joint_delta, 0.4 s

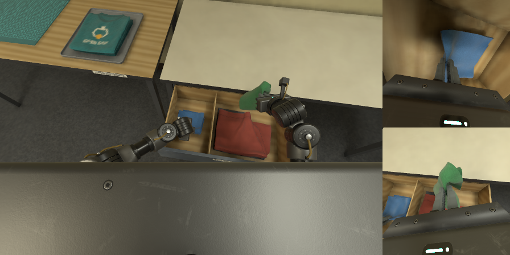R joints -4 11 7 120 -29 -64 21, 521 -308 277, 77 0 -64, 11 -98 13, 7. L joints 19 6 -57 75 -10 -66 147, 459 21 48, 34 -6 -94, 92 -16 35, 8. Torso joints 815. Base. Head 0 66. Camera 110 0 867, 41 0 -91, 0 -100 0

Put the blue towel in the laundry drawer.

R500500500500500500499498 L475484547479458484489497 E501500
